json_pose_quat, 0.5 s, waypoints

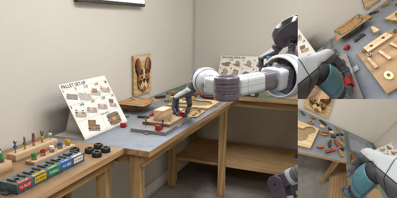R 569 -333 224, -1 0 -100, 100 -1 -1, 14, tips 22 34 153, 23 82 155, 8 55 93. L 561 489 40, 0 0 -100, -90 -43 0, 21, tips 20 -37 153, 33 -78 154, 9 -79 154. Base. Camera -1091 2110 555, 76 -63 -18, -64 -77 -1
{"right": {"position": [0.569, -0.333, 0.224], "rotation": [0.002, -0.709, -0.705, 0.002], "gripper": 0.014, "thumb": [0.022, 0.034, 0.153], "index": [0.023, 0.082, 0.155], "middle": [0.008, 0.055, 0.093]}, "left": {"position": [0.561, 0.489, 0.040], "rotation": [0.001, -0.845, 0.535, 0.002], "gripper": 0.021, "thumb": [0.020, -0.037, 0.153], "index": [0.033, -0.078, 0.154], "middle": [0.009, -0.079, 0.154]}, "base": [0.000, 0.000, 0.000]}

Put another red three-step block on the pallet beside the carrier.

{"right": {"position": [0.569, -0.332, 0.224], "thumb": [0.021, 0.034, 0.153], "index": [0.023, 0.082, 0.154], "middle": [0.008, 0.055, 0.092]}, "left": {"position": [0.560, 0.490, 0.048], "gripper": 0.024, "thumb": [0.020, -0.036, 0.153], "index": [0.033, -0.079, 0.154], "middle": [0.009, -0.080, 0.154]}, "base": [0.000, 0.000, -0.001]}
